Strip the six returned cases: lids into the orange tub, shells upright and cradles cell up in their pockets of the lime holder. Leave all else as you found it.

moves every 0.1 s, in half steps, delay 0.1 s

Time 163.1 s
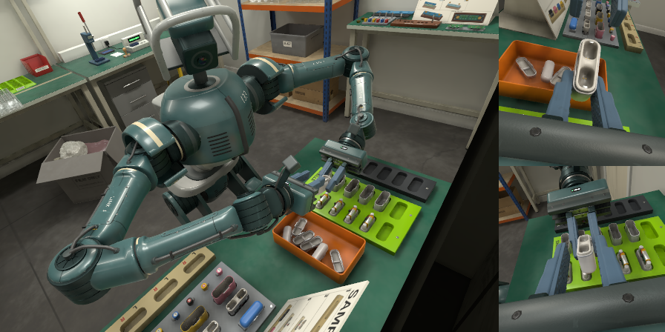C540 R521621373564534569573499432030e414602313 L526635379436531430427500568021e574602489

R503502504502500500490
R518512521500500500500
R533520539
R538522542498502500500
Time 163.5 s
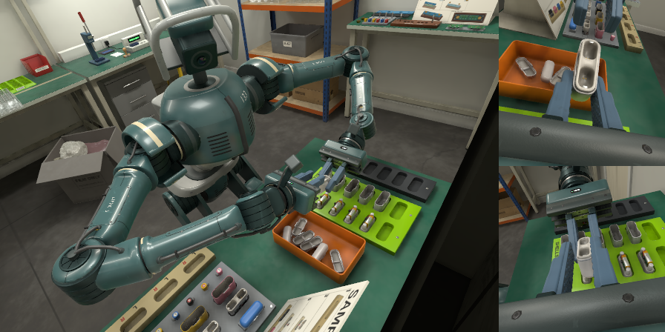C540 R524622376564534569574500432020e416603313 L526635379436531430426500568021e574602489

R530520533
R515514518
R503512504
R497512496
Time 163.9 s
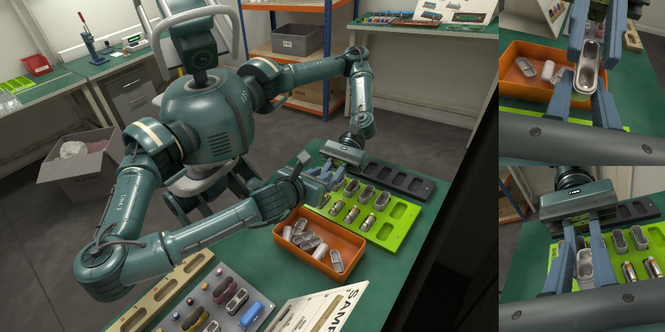C540 R529626382564535568573499432020e425602313 L526635379436531430427500568021e574602489

R497512496
hold
hold
hold
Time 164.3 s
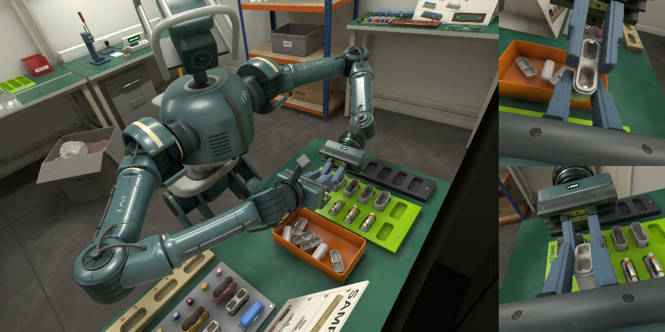C540 R528627381564534568573499432020e424603313 L526635379436531430426500568021e574602489

R500500498500500500480
hold
hold
R500502500
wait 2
L500498500500500500510
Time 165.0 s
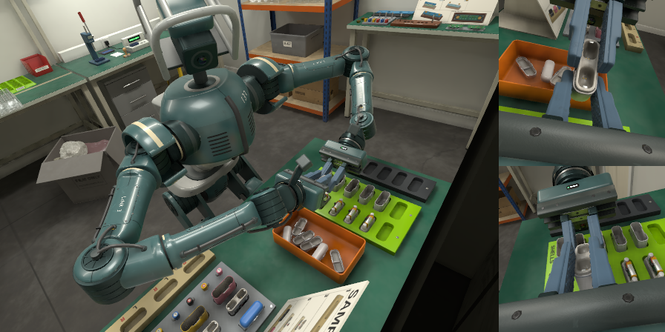C540 R528627381564534568573499432017e424604313 L526635379436531430426500568021e574602489

L500498500500500500508
hold
R500498500
L502498502505500495500
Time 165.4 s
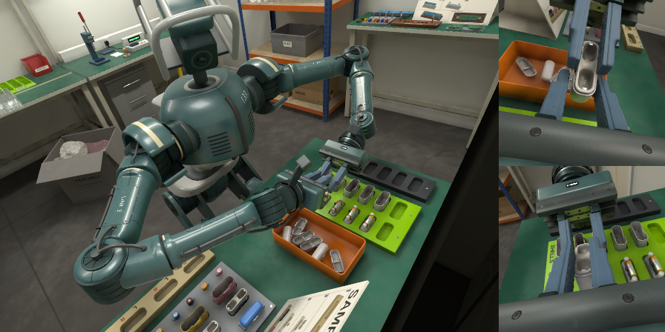C540 R528628381564534568573499432017e424604313 L526635379436531430426500568029e574601489

L505494505514500487500
L508488509523500480500
L508488511526500475500
L508490509521500480500
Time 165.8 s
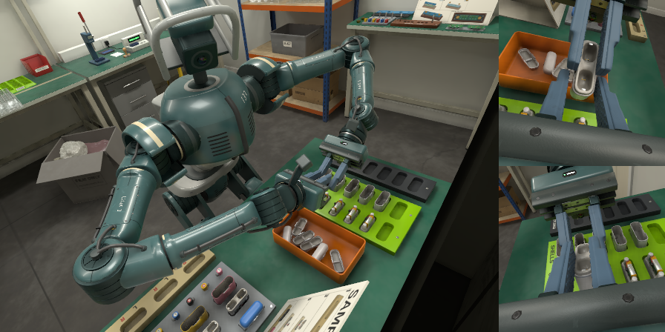C540 R528628381564534568573499432017e424604313 L527634381439545434427500568029e573593488

L505496505510500490500
L502500502504500497471
hold
hold
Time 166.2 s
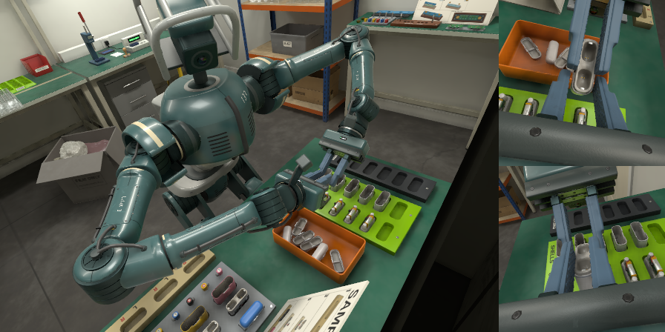C540 R528628381564534568573499432017e424604313 L528633381443554438427500568023e572585487

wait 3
R500498500
R500496502 L500502498
R503490504 L498508498
R503484506 L497512496
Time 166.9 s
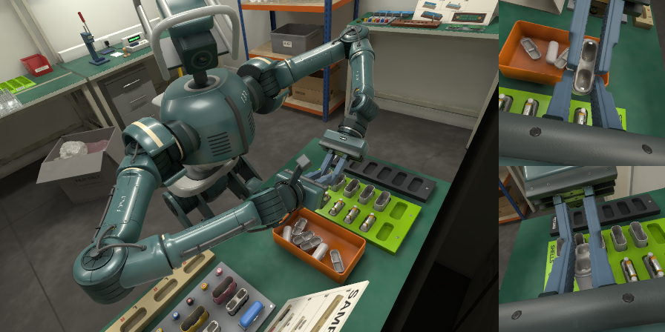C540 R528627381564535568573499432017e424603313 L528633381443554438427500568021e572585486

R506476509 L495518497
R505480505e506478501 L495516495
R505480505 L495516497
R505480505 L497516496
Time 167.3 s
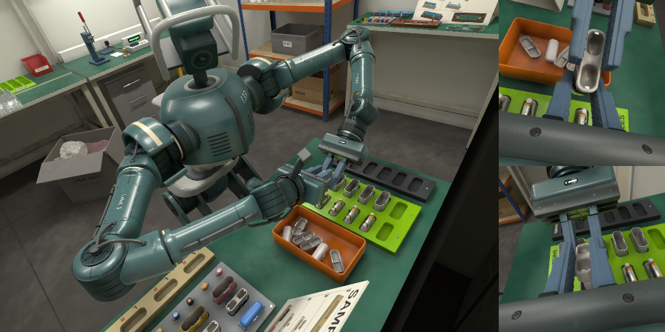C540 R529624382564534568573499432017e425600313 L527635381443554438427500568021e572586485

R503482506 L497512496
hold
R500498500
hold
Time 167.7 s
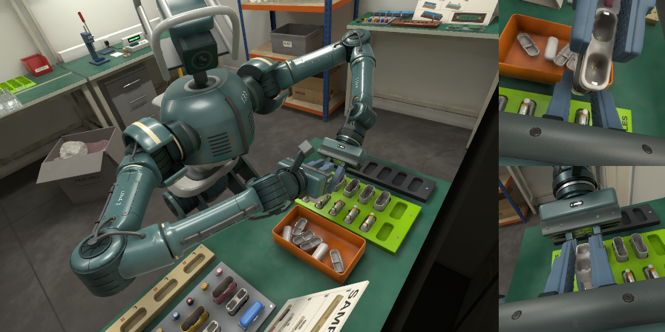C540 R530620383564534568573499432017e426598313 L526638380443554438427500568021e573587484

hold
R498504498472486470500 L528516519
R497510494444470439500 L561532536504500497500
R497514494430462425500 L596536525510500490500e498510525
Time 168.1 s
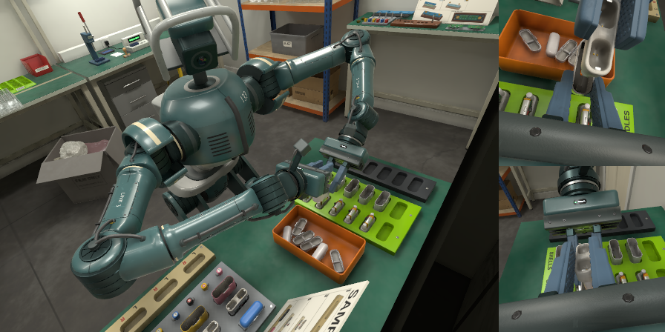C540 R530621383565534568576481438017e426599313 L530640382443554438426500568021e573588485

R495512493430462427500 L618530501518500485500e501490484
R493512493432462427500 L629526483521500482500e504484457
R495512495432462425500 L630524477521498480500e504486444
R497512494430462425500 L620520476519498480500e503488438
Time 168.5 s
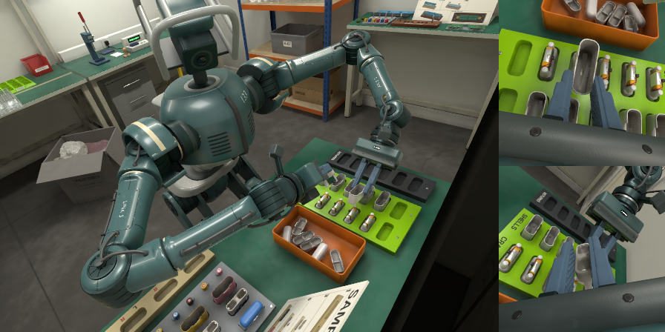C540 R529624381564534569560421483017e425609313 L554646383449566445427499568021e573589485

R495512495430462425500 L606516479517498483500e502492441
R495512495430462427500 L584514483514498485500e499496451
R495512495435466430500 L563512487510498490500e499500460
R497506496459478454500 L533506494505500495500
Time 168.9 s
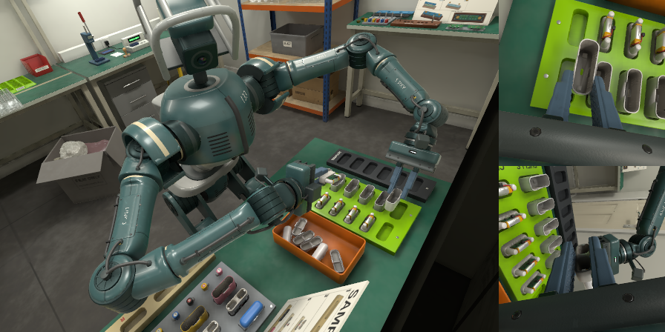C540 R528626380564535568509408538017e424617314 L575650379457577453426500567021e574587473

R498502498482490481500
hold
L500498498
hold
